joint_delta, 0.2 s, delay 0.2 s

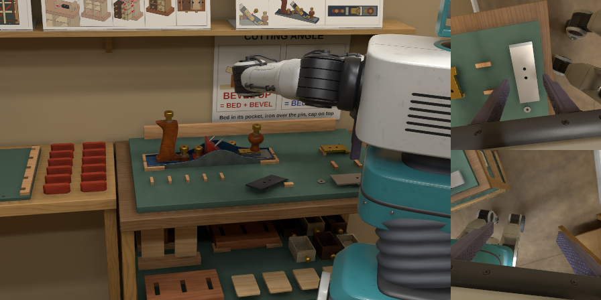R joints 122 55 -80 130 -51 104 -98, 269 -200 302, 0 0 -100, 0 -100 0, 128. L joints 69 41 -73 128 79 -101 21, 333 139 79, 0 0 -100, -89 -45 0, 68. Torso joints 362. Base. Camera -977 162 682, 88 23 -42, 27 -96 4

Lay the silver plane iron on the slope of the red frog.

L495501500498496504499500 B500500500
